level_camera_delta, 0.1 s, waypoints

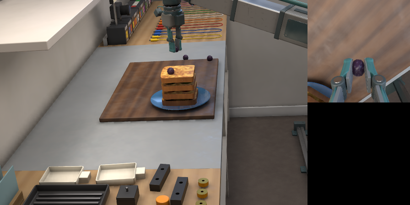R 26 562 1838, 0 100 0, 79 0 62, 17. Base. Camera 1538, -4 39 92, 100 10 0

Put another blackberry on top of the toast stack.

R506463396501499499499 B500500500
